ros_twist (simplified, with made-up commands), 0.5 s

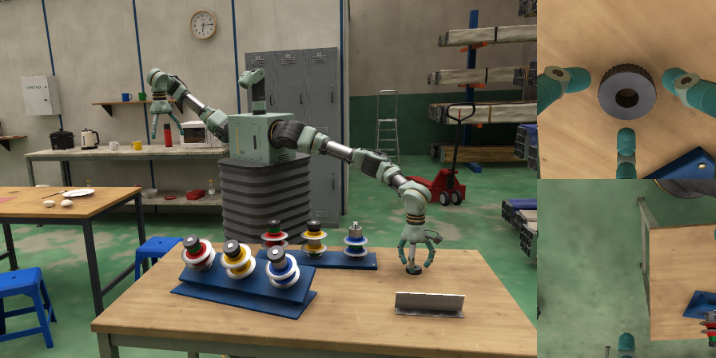R 373 -256 462, 0 0 -100, 0 100 0, 142, tips 0 -82 147, 71 41 147, -71 41 147. L 62 784 30, 0 0 -100, 95 30 0, 65, tips 0 41 147, 35 -20 147, -35 -20 146. Base. Camera 1341 1415 647, -68 -70 -21, -71 70 -5

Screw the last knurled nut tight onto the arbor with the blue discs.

right_twist: {linear: {x: 0.000, y: 0.000, z: 0.000}, angular: {x: 0.00, y: 0.00, z: 0.00}}
right_gripper: {position: 0.142}
right_thumb: {thumb_x: 0.000, thumb_y: 0.000, thumb_z: 0.000}
right_index: {index_x: 0.000, index_y: 0.000, index_z: 0.000}
right_middle: {middle_x: 0.000, middle_y: 0.000, middle_z: 0.000}
left_twist: {linear: {x: 0.000, y: 0.000, z: -0.019}, angular: {x: 0.00, y: 0.00, z: 0.00}}
left_gripper: {position: 0.033}
left_thumb: {thumb_x: 0.000, thumb_y: -0.039, thumb_z: -0.007}
left_index: {index_x: -0.042, index_y: 0.024, index_z: -0.010}
left_middle: {middle_x: 0.043, middle_y: 0.025, middle_z: -0.009}
cmd_vel: {linear: {x: 0.000, y: 0.000}, angular: {z: 0.000}}
